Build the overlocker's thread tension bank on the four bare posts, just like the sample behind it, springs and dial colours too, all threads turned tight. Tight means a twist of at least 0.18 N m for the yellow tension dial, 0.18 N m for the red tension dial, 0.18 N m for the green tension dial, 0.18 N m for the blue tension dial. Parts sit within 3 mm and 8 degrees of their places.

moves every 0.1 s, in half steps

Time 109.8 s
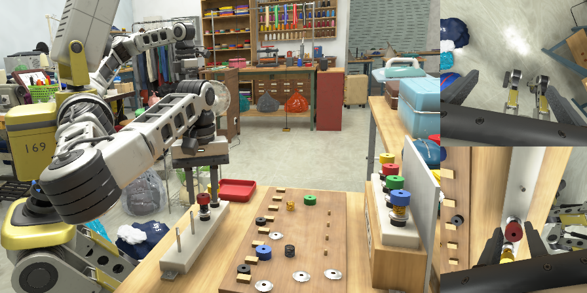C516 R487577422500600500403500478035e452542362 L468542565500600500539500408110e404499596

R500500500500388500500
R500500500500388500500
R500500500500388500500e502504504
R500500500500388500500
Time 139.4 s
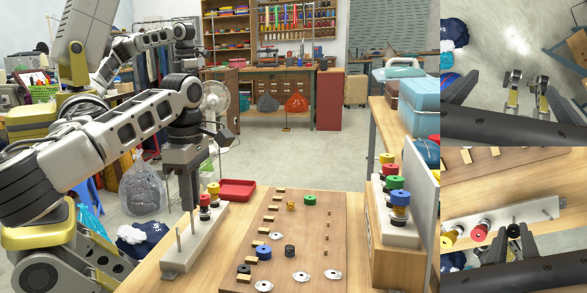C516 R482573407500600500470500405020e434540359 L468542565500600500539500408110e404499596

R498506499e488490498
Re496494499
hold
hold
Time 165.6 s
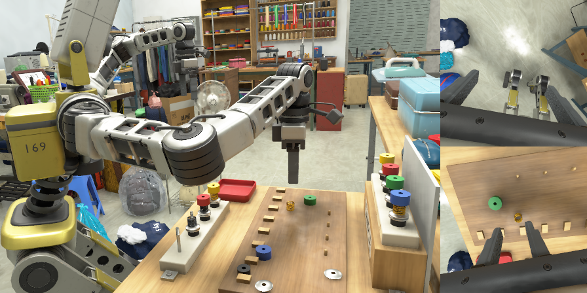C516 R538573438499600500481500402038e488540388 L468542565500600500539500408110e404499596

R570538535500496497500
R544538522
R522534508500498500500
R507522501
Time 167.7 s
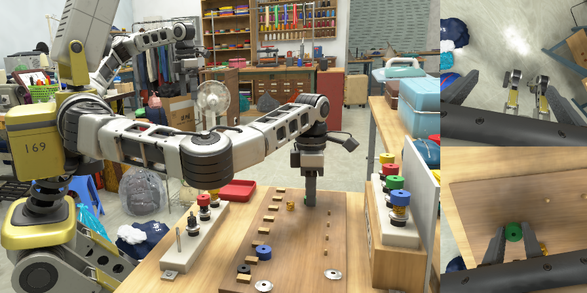C516 R546589442500600500483500401026e492546396 L468542565500600500539500408110e404499596

R500496500
R498480499
R496460499
R485434493500494500500
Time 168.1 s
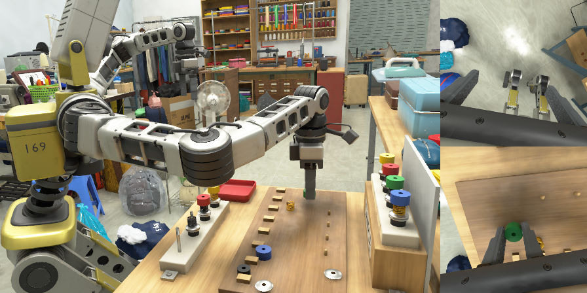C516 R546583442500600500483500401026e492544396 L468542565500600500539500408110e404499596

R467418483500490500500
R442430469502486501500
R423456458499482502500
R412478452499480502500
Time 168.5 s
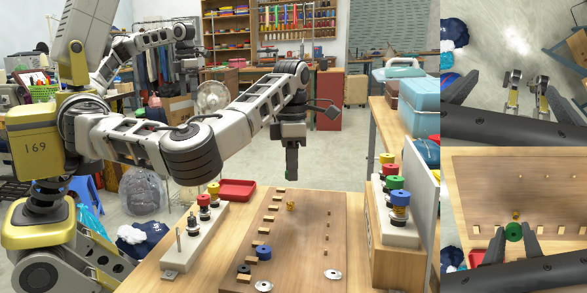C516 R532570435501600500495500400026e487540387 L468542565500600500539500408110e404499596

R406492450500478503500
R405500448500478503500
R405502448500478503500
R405502448502478501500
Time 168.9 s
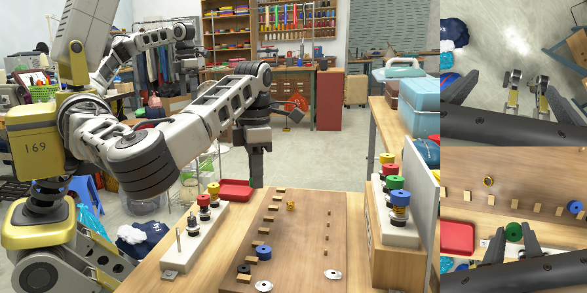C516 R515570425500600500509500400026e471538372 L468542565500600500539500408110e404499596

R405502448500478500500
R405502448499480502500
R406502450500482503500e392488461
R415504455502484501500
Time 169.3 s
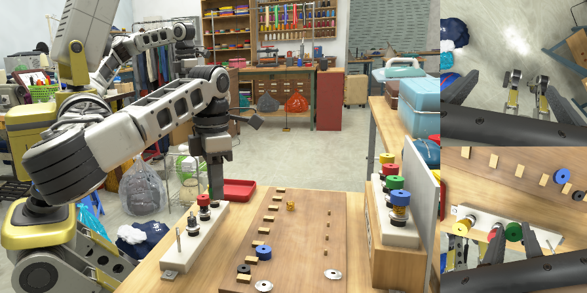C516 R494570414501600500524500403026e448534361 L468542565500600500539500408110e404499596

R429506463502488501500
R451510474
R470512485499498502500
R485512493
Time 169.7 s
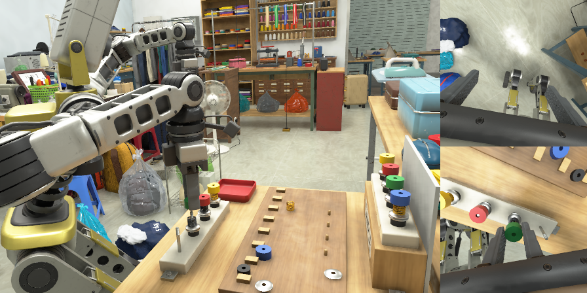C516 R482572408500600500530500405026e432534359 L468542565500600500539500408110e404499596

R495510496
hold
hold
hold
R502504501
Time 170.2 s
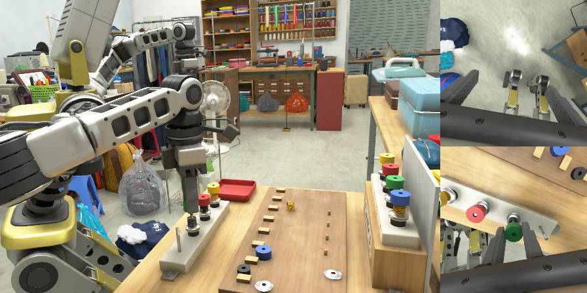C516 R482573407500600500530500405026e431533359 L468542565500600500539500408110e404499596

R503506500
R503508500
R500508500
R500510500
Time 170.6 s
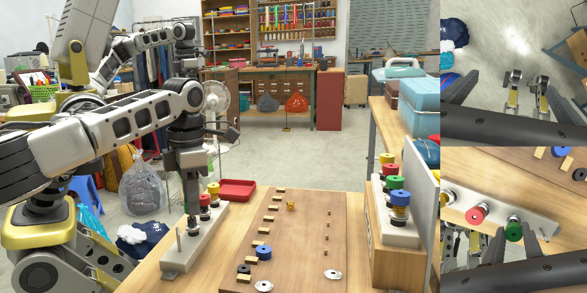C516 R482574407500600500530500405026e431533359 L468542565500600500539500408110e404499596

R500512500
R500508500
R500506500
hold
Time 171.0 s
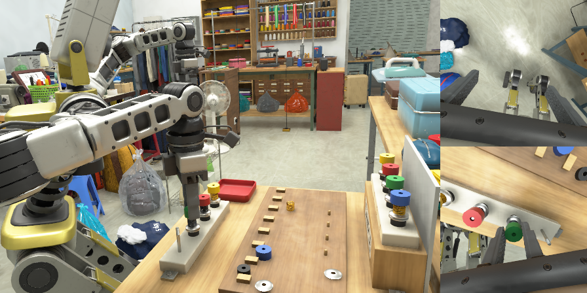C516 R482576407500600500530500405027e430533359 L468542565500600500539500408110e404499596

hold
R500502500500546500500
R500502500500592500500e496496499
R500502500500610500500
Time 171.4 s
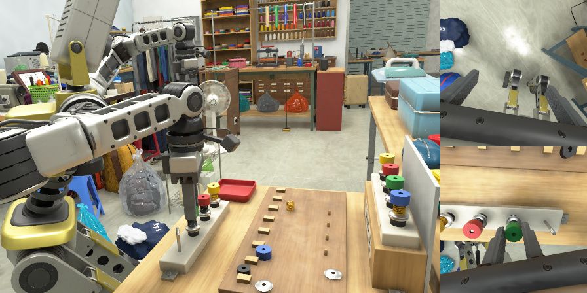C516 R482576407500600500497500400026e430532359 L468542565500600500540500408110e404499596

R500502500500612500500e496494499
R500502500500612500500
R502502501500612500500e498496499
R502502501500612500500
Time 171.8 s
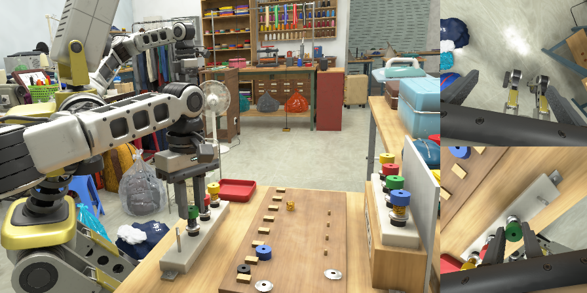C516 R482576407500600500418500443027e430531359 L468542565500600500539500408110e404499596

R502502501500612500500
R502502501500612500500
R502502501500612500500e497492500
R503502503500612500500
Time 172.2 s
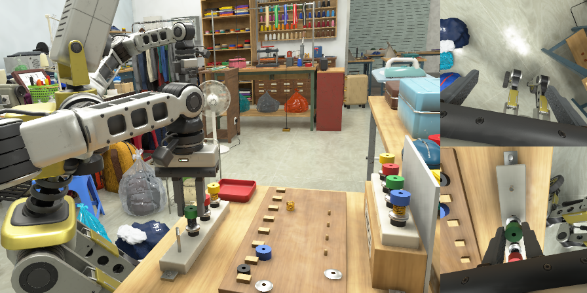C516 R482576407500600500401500512026e429529359 L468542565500600500539500408110e404499596

R503502503500612500500
R503502503500612500500e502492501
R504502501500612500500
R504502501500612500500
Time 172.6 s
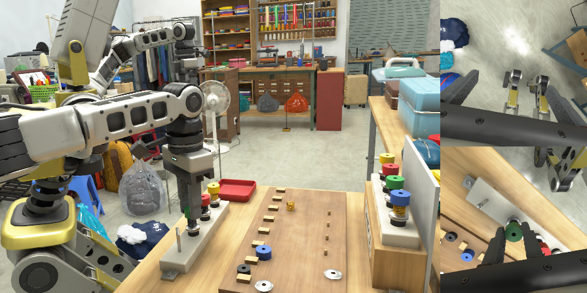C516 R482576407499600500451500587026e428527359 L468542565500600500539500408110e404499596

R504502501500612497500e497488503
R504502501500612497500
R506502500500612500500
R506502500500612500500e502492501
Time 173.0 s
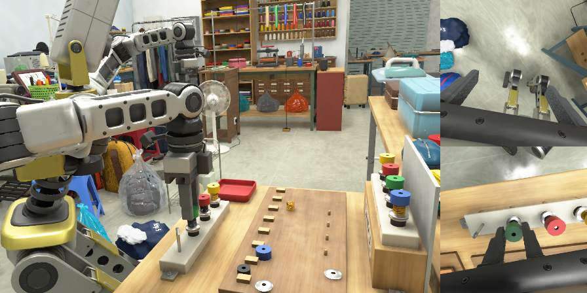C516 R482577407499600500522500598027e428524360 L468542565500600500539500408110e404499596

R506502500498612499500
R506502500498612499500
R504500498498612499500
R504500498498612499500e496486502
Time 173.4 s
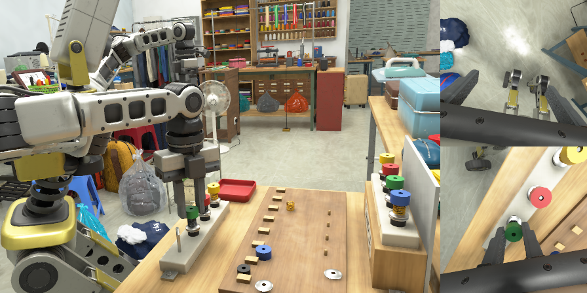C516 R482577408500600500587500550026e427521361 L468542565500600500539500408110e404499596

R504500498498612499500
R504500498498612499500
R503500497498604499510e499488504
R503500497500566500508
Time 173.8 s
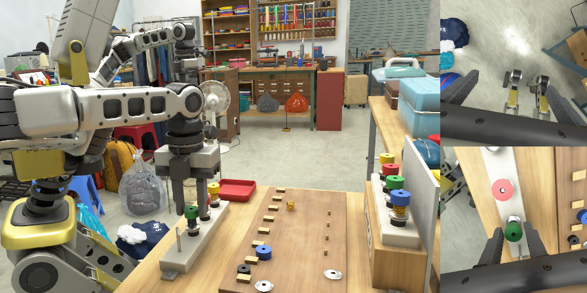C516 R482577408500600500596500471034e426518361 L468542565500600500539500408110e404499596

R501500498500516500500
R497500500500456500500
R499500502500410500500
R500500500500392500500
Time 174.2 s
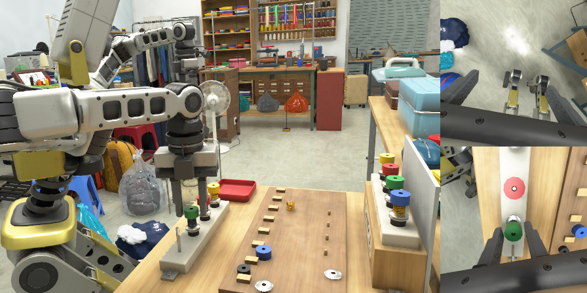C516 R482577407500600500600500505034e426519361 L468542565500600500539500408110e404499596

R500500500498390499500e504520495
R500500500498388499500
R500500500500388500500
R500500500500388500500
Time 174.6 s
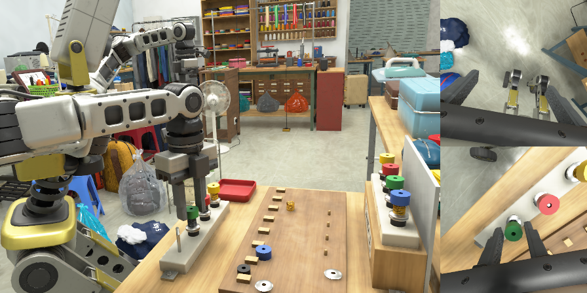C516 R482577407500600500564500577034e427522360 L468542565500600500539500408110e404499596

R500500500500388500500e504520495
R500500500500388500500
R501500498500388500500
R500500500500388500500
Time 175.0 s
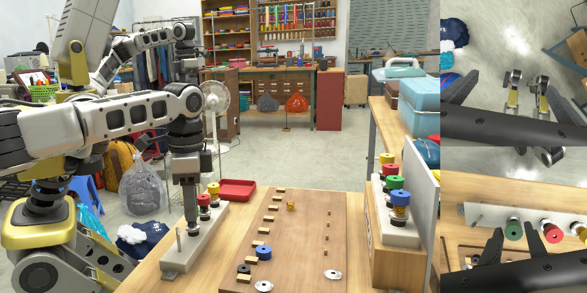C516 R482577407500600500485500599034e428525360 L468542565500600500539500408110e404499596

R500500500500388500500
R500500500500388500500e503514497
R500500500500390500500
R500502500500390500500
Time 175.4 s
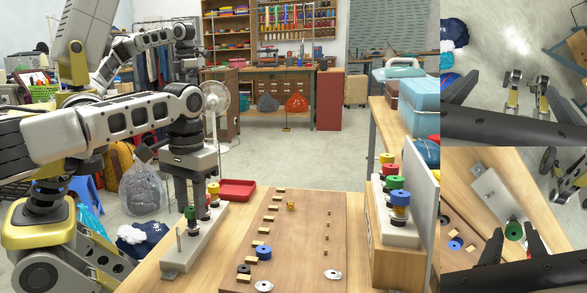C516 R482577407500600500423500564034e428527359 L468542565500600500539500408110e404499596

R500500500500388500500e504512498
R500500500500388500500
R500500500500388500500
R500500500500388500500e500510497
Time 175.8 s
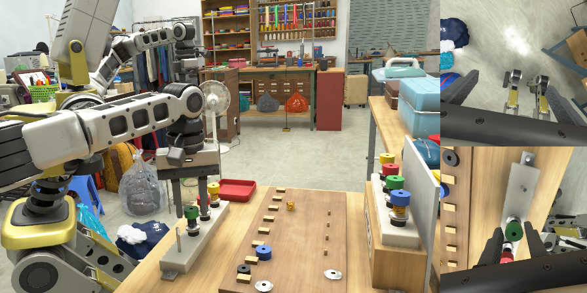C516 R482577407500600500401500486034e429529359 L468542565500600500539500408110e404499596

R500500500500388500500
R500500500500388500500
R500500500500388500500e501510498
R500500500500388500500
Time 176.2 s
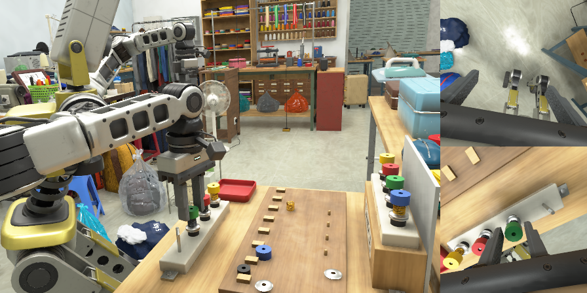C516 R482577407500600500445500417034e429531359 L468542565500600500539500408110e404499596

R500500500500388500500
R500500500500388500500e501510498
R500500500500404500465
R500500500500482500500
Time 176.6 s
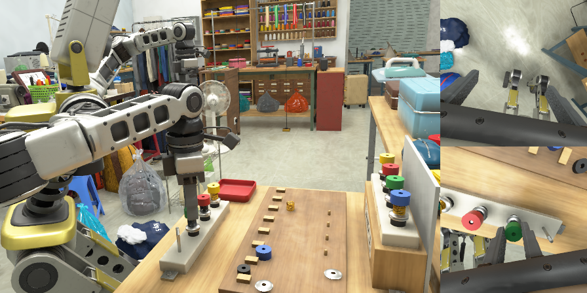C516 R482577407500600500521500402025e430533359 L468542565500600500539500408110e404499596

R500500500500564500500e502498501
R500500500500604500500
R500500500500612500500
R500500500500612500500
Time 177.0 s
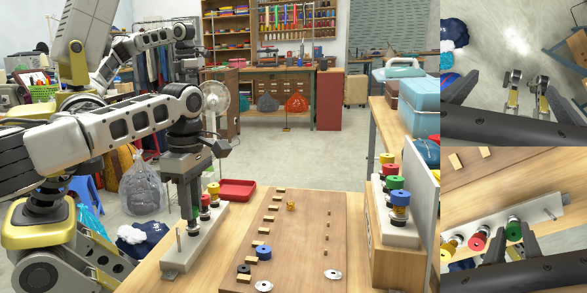C516 R482577407500600500450500414025e429532359 L468542565500600500539500408110e404499596

R500500500500612500500e502498501
R500500500500612500500
R500500500500612500500
R500500500500612500500
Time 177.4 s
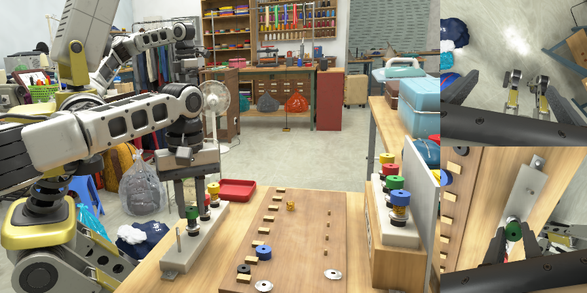C516 R482577407500600500405500469025e429530359 L468542565500600500539500408110e404499596

R500500500502612501500
R502500501502612501500e500494500
R502500501500612500500
R502500501500612500500
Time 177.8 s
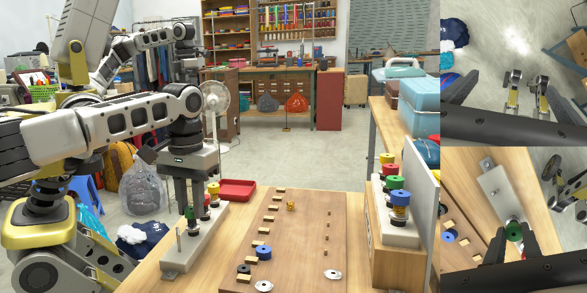C516 R482577407500600500419500559025e429528359 L468542565500600500539500408110e404499596

R502500501500612500500e496490499
R502500501500612500500
R502500501501612498500
R503500500501612498500e496492502
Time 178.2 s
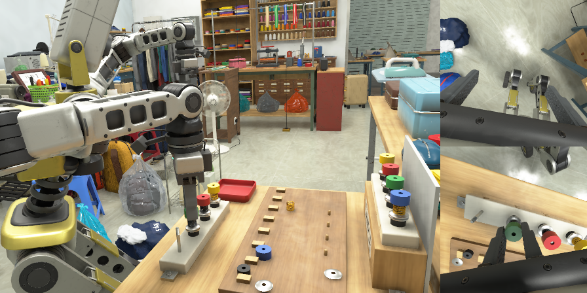C516 R482577407500600500479500598025e428525360 L468542565500600500539500408110e404499596

R503500500500612500500
R503500500500612500500
R503500500501612498500
R503500500501612498500e497492503
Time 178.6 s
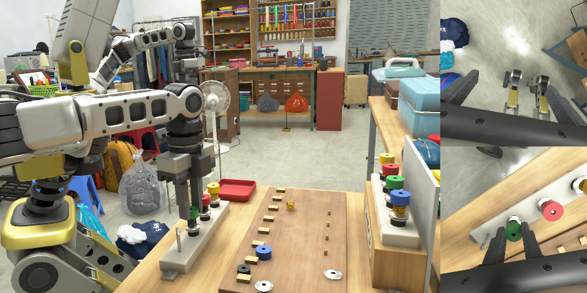C516 R482577407500600500567500575025e427522360 L468542565500600500539500408110e404499596

R501500498500612500500
R501500498500614500500
R501500498500614500500
R501500498500612500500e495484503
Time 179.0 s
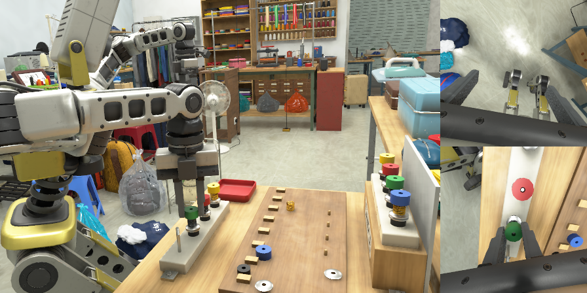C516 R482577408500600500599500510025e427519361 L468542565500600500539500408110e404499596

R501498498500604500500
R501498498500566500500
hold
hold
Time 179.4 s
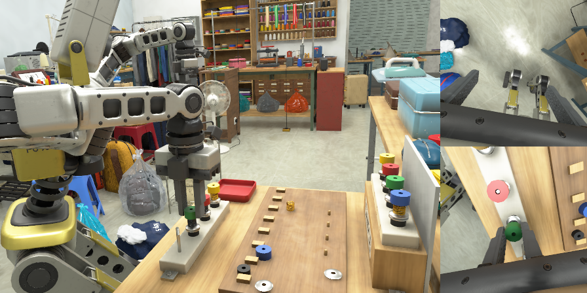C516 R482577408500600500592500462025e426517362 L468542565500600500539500408110e404499596

hold
R501498498498454499510
R501498498498408499500e502520494
R500500500500388500500
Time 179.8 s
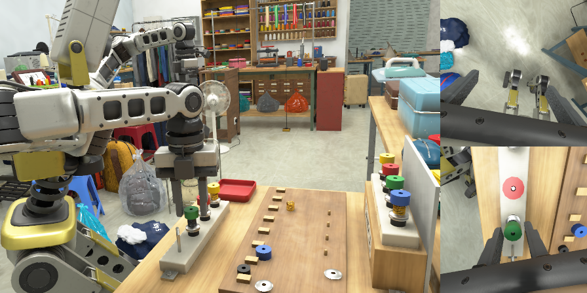C516 R482577407500600500600500504035e426519361 L468542565500600500539500408110e404499596

R498502499500388500500
R500500500500388500500
R500500500500388500500e505516497
R500500500500388500500
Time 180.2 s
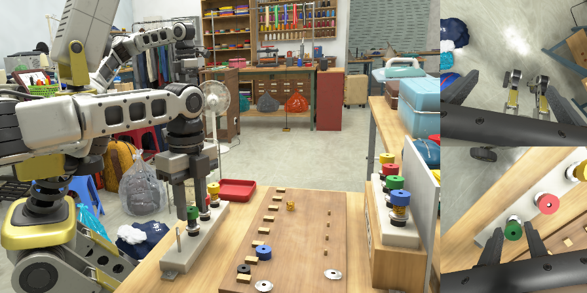C516 R482577407500600500564500577035e427522360 L468542565500600500539500408110e404499596

R500500500498388499500
R499500502498388499500e505518497
R499500502500388500500
R500500500500388500500
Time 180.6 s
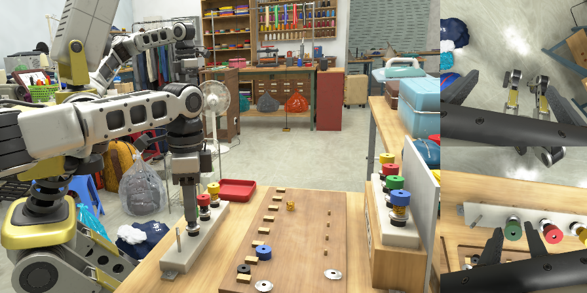C516 R482577407500600500485500599035e428525360 L468542565500600500539500408110e404499596

R501500498500390500500
R500500500500390500500e504516498
R500500500500388500500
R500500500500388500500
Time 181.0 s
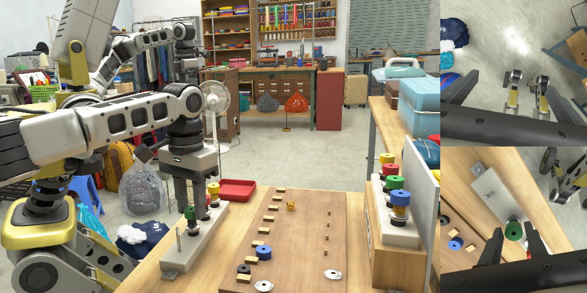C516 R482577407500600500423500564035e428528359 L468542565500600500540500408110e404499596

R500500500500388500500
R500500500500388500500e504514498
R500500500500388500500
R500500500500388500500
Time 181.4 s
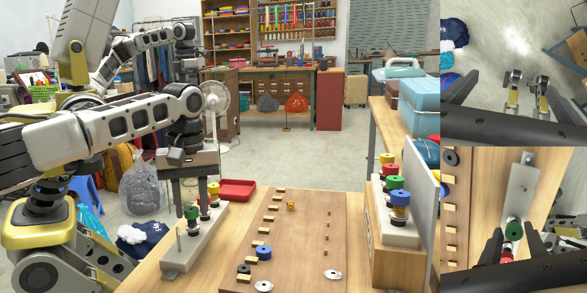C516 R482577407500600500403500475035e429530359 L468542565500600500539500408110e404499596

R500500500500388500500
R500500500500388500500e501510498
R500500500500388500500
R500500500500388500500
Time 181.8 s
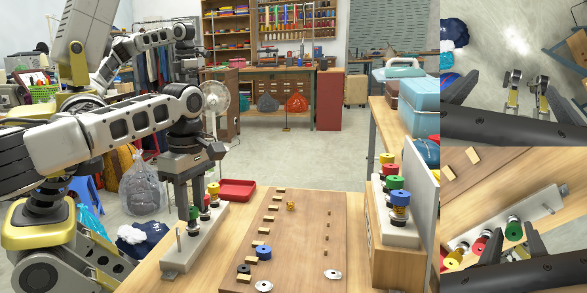C516 R482577407500600500445500417035e429532359 L468542565500600500539500408110e404499596

R500500500500388500500e504514498
R500500500500388500500
R500500500500404500465
R500500500498482499500
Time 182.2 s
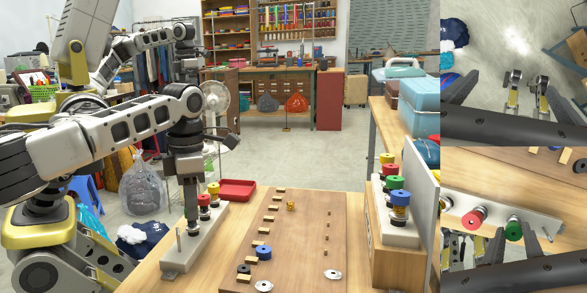C516 R482577407500600500522500403027e430534359 L468542565500600500539500408110e404499596

R500500500500564500500
R500500500500604500500e499492502
R500500500500612500500
R500500500500612500500e502498501
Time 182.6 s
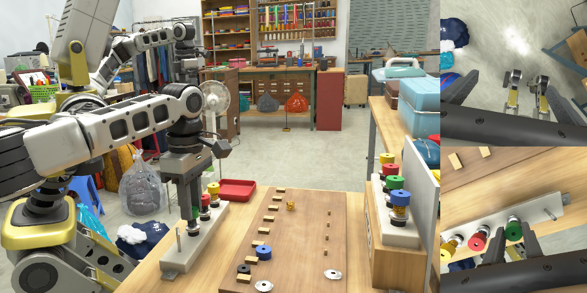C516 R482577407500600500450500413027e429532359 L468542565500600500539500408110e404499596

R500500500500612500500
R500500500500612500500
R500500500500612500500
R500500500500612500500
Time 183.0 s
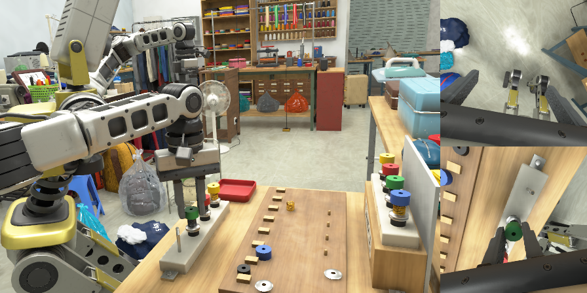C516 R482577407500600500402500479027e429530359 L468542565500600500539500408110e404499596

R500500500500612500500e499492502
R500500500500612500500
R502500501500612500500
R502500501500612500500e500492500
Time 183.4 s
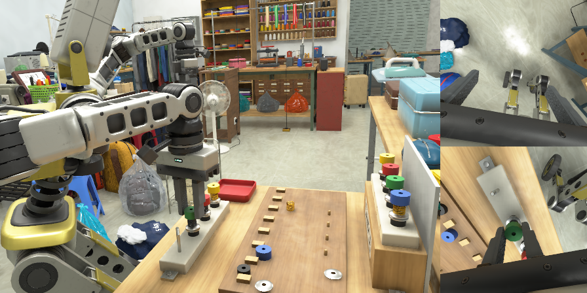C516 R482577407500600500413500550027e428528359 L468542565500600500539500408110e404499596

R502500501500612500500
R502500501500612500500
R502500501500612500500e500494500
R503500500500612500500
